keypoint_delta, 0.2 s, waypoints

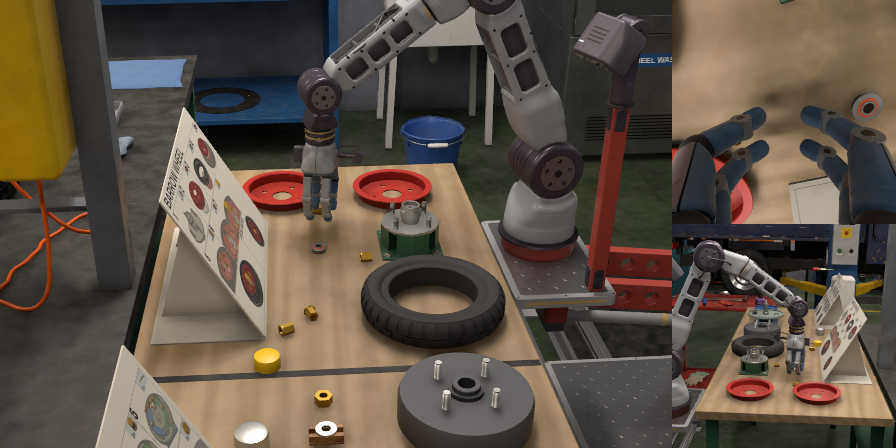R -39 820 1652, 0 100 0, -18 0 -98, 31, tips 18 -24 146, 18 23 147, -18 23 147, -18 -23 147. Base. Camera 866, 0 46 89, 100 1 0

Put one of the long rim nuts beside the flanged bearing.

R501501506504500504499500496t500500500i500500500m500500500r500500500 B500500500
